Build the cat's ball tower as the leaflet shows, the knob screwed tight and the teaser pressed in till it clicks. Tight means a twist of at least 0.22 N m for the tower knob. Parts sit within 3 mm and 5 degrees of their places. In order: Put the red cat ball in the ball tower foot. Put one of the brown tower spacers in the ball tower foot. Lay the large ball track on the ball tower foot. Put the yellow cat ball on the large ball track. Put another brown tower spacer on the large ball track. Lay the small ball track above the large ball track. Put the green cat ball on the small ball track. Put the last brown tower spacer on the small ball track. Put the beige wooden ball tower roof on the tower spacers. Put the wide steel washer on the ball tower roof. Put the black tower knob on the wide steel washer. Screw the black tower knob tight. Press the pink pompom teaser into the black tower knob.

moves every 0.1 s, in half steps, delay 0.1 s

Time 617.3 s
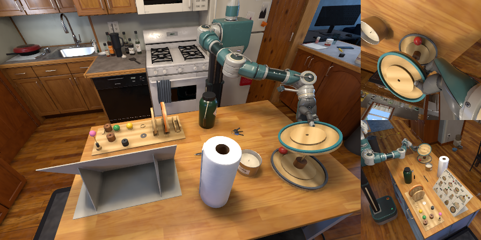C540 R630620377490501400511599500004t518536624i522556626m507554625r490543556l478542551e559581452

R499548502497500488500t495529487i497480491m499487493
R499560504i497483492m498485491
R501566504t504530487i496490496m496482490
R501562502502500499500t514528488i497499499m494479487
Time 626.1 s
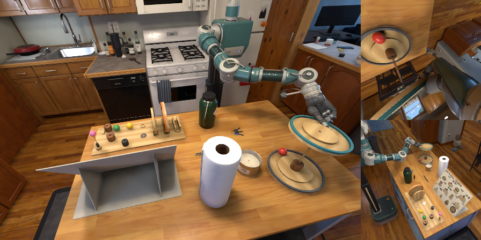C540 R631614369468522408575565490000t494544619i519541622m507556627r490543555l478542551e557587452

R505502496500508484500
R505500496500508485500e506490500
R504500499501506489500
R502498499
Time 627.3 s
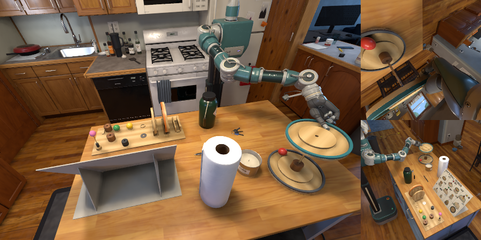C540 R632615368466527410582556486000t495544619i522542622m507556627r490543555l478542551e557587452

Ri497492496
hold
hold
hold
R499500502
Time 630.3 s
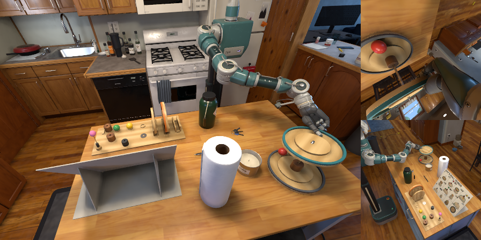C540 R631625369473522406578562492000t494543619i522541622m505556627r490543555l478542551e553588452

hold
R501504502501500504500
R501512504502500508500
R501522504502500508500
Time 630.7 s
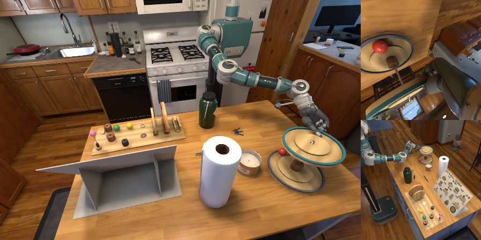C540 R631627369473522406576565493000t494543619i522541622m505556627r490543555l478542551e554588452

R501530504502500508500
R501540504502500506500
R501546504
R499550504
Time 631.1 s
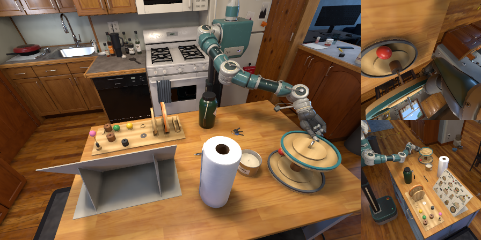C540 R631633369472522407574567494000t494543619i522541622m505556627r490543555l478542551e557590453

R501550504i496489494
R501550504
R499550504
R500546506
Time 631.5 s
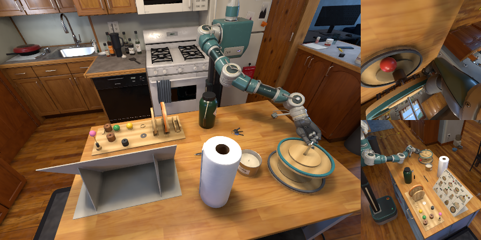C540 R631644369472522407574567494000t494542619i521541622m505556627r490543555l478542551e560595456

R499538504
R499528504
R501518504
R501508504
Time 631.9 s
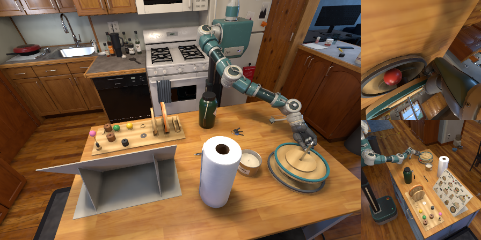C540 R631652369472522406574567494000t494542619i521541622m505556627r490543555l478542551e563598459

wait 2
R499498504500500500500t516521494i497491495m500486493
Rt506507499i499497498m501495498
Rt500499500i500501500m500501500
Ri500502500
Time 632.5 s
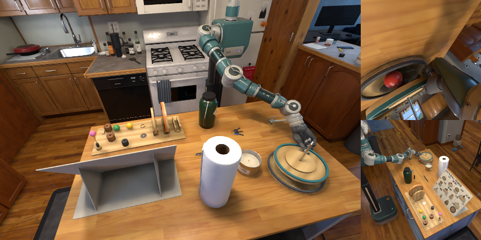C540 R631652369472523407574567494000t493542619i521541622m506556627r490543555l478542551e563599459

Rt501498500i500502500m499502500
Rt502498500i500502500m499502499
R501496504502500499500t505494502i501508501m499505499r500499501l500499501
Rt513486504i502521503m500510498r500499502
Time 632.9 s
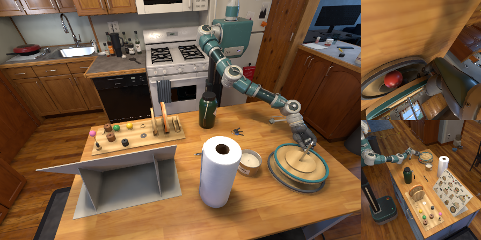C540 R631652369472523407574567495000t494539619i522545622m505560627r490543556l478542551e563599459

R501494504501500498500t515479504i502522503m501516498r500499505l500499504
R499496502501500498500t520474503i501522502m501518497r500499504l501497505
R494496502501502498500t518470501i500521501m502517499r500499507l501498506
R494498500503502497500t518469498i500521500m501514500l501500503
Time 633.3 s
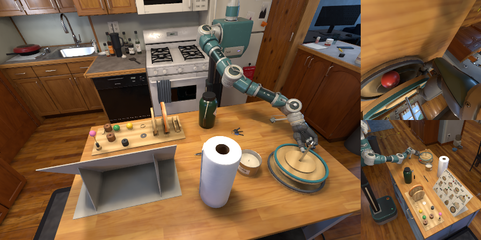C540 R632651369473524407575566495042t510516624i524569625m505577624r490541560l478539555e563599459

R499498502t514478496r500499505l500501503
R501496504501500498500t503496500m500504501r500500502l500500502
R502494506501500498500t494510502r500500502l500500502
R504496505503500497500t492513503i500503500
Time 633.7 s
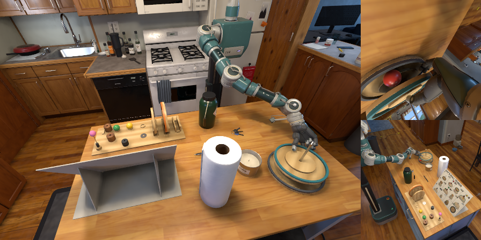C540 R631651369473526407576565496078t524494622i523586625m506588625r490540566l478539559e562598459

R504494505t494509501
R502494506501500498500t496504500i500501500
R502494506501500498500t498502500
R501496504501500498500i500499500
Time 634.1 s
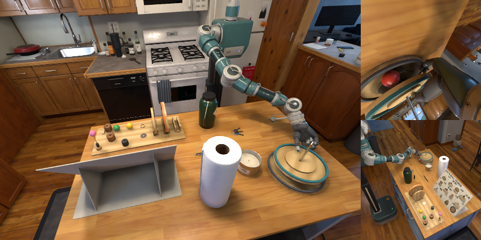C540 R631651370473528408577564497068t516505624i523588625m506588625r490541566l478539559e562598458

R507496509
R513496517502500499500
R522496525
R529496529
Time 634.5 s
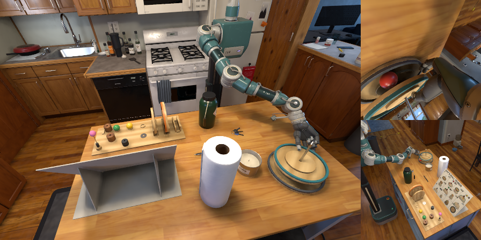C540 R633650371473530408578563498067t515506624i523587625m506588625r490541566l478539559e562598458

R533494534e521494507
R533492534
R530488531
R527488528
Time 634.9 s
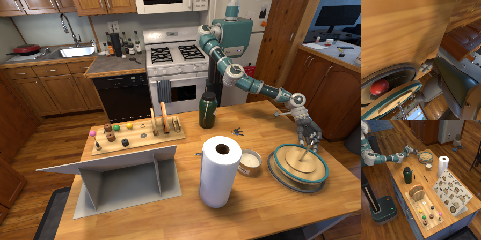C540 R640649377473530408578563498067t515506624i523587625m506588625r490541566l478539559e565597459

R516490518
hold
hold
hold
hold
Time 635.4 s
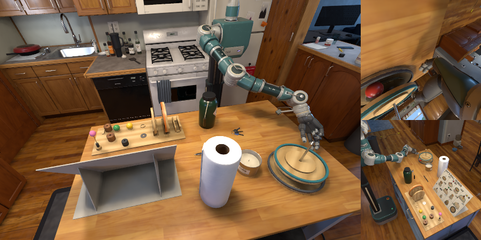C540 R642648380473530408578563498067t515506624i523587625m506588625r490541566l478539559e567597460

R494470508509506495500t500499500i500501500m500501500
R487440514518512491500e478466475
R478412517525518487500e469446465
R466404518529524486500e469452469
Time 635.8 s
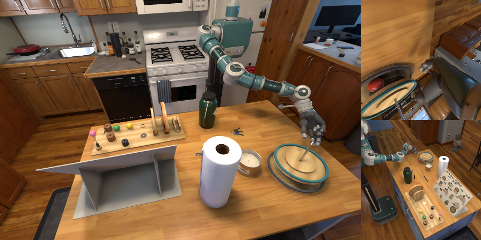C540 R641641382470538412580560498068t515505624i523588625m506588625r490541566l478539559e564594458

R454394513534530482500
R444396509536534480500
R433400504535538478500
R421410501535540478500
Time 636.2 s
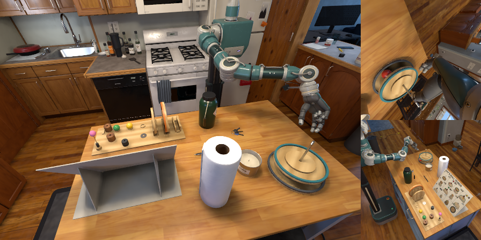C540 R631622385460561431587549494068t515505624i523588625m506589625r490541566l478539559e556585452

R411420494533542476500
R402432490530544475500
R394442486528544473500
R390452485527544472500
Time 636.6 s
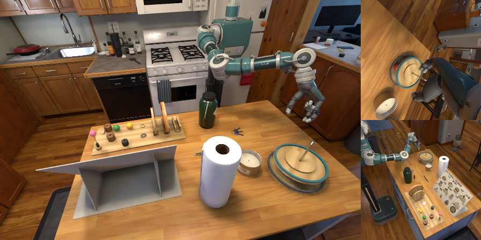C540 R612607384457581460590536477068t515505624i523588625m506589625r490541566l478539559e545580448

R387462484525544470500
R384470485523544471500
R382478487519542472500e413508508
R383484489517542470500e410510513
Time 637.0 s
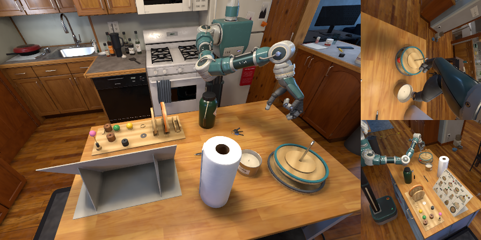C540 R589601382468594486586523455068t515505624i523588625m506589625r490541566l478539559e528581447

R382488487515542471500
R382492487511540474500
R384496487506540478500
R384498487502540479500
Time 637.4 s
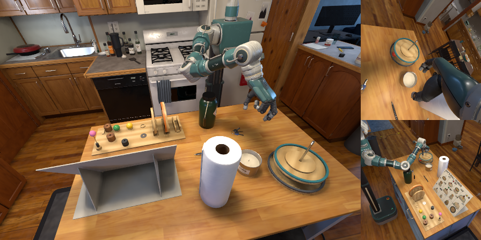C540 R565599379486599502573511433068t515505624i523588625m506589625r490541566l478539559e510584451

R383500489501540481500
R381502492499540482500
R382504496499542482500
R384504499499542482500
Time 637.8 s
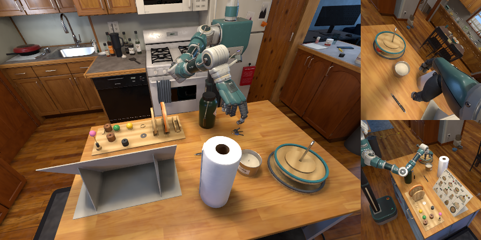C540 R539600376504600504549501413068t515505624i523588625m506589625r490541566l478539559e491588461

R384506508501542481500
R383508514500540479500e429506559
R386510522502542479500
R387512528502542479500
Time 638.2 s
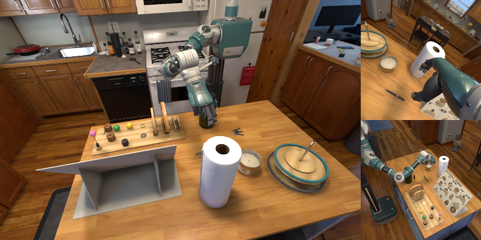C540 R518602378518598501525497403068t515505624i523588625m506589625r490541566l478539559e480590470

R391516533504542476500
R392518539504542476500
R395522546506542478500
R400524551506542478500
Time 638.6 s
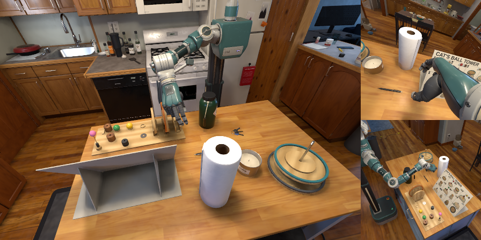C540 R493606385535593495490499401068t515505624i523588625m506589625r490541566l478539559e463589490

R416522549505538480500
R431520542503532482500e458458572
R440518538504528484500e471470558
R442518537503530487500e485508552
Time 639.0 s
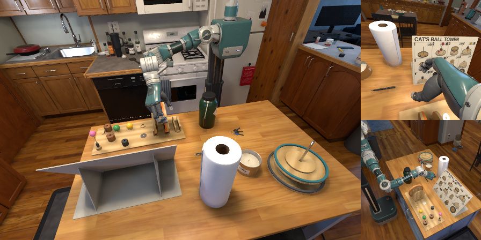C540 R478610393545589488468504405068t515505624i523588625m506589625r490541566l478539559e456583502

R436520539499532488500e499550550
R429522543496534487500e506566552
R416524549492540488500
R407528555490548488500
